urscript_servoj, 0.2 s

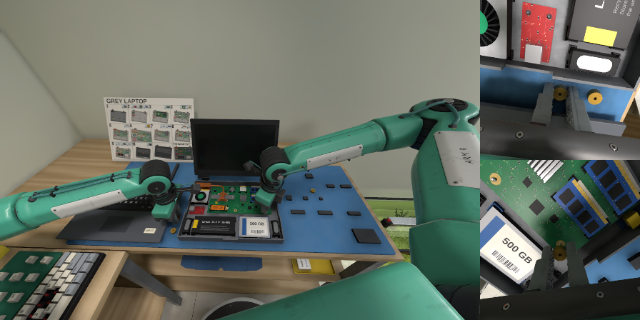R joints 103 47 -114 131 -93 73 -141, 419 -179 843, 0 0 -100, 69 -72 0, 17. L joints 77 40 -88 121 79 -90 -25, 466 131 819, -1 0 -100, -97 26 1, 17. Torso joints 542. Base. Camera 137 -19 1341, 73 -17 -66, -23 -97 0
servoj([1.7931, 0.8180, -1.9814, 2.2888, -1.6195, 1.2827, -2.4548]) # right
rq_move(217) # right
servoj([1.3506, 0.7009, -1.5305, 2.1045, 1.3769, -1.5667, -0.4341]) # left
rq_move(216) # left
set_torso([0.542])
set_base([0.000, 0.000, 0.0000])

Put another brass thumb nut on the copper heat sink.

rq_move(255) # right
servoj([1.3843, 0.7007, -1.4997, 2.1147, 1.4259, -1.5991, -0.4279]) # left
rq_move(254) # left
set_base([0.000, 0.000, -0.0001])
